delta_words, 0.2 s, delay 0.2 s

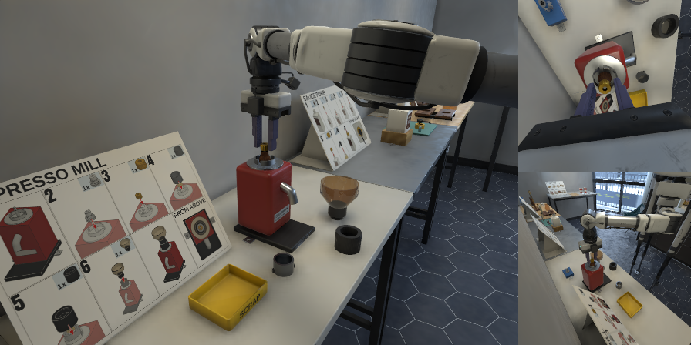R 12 240 765, -1 100 -1, 77 0 -64, 33. Camera 471, 0 38 93, 100 1 0

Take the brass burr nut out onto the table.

R right 0 cw 49
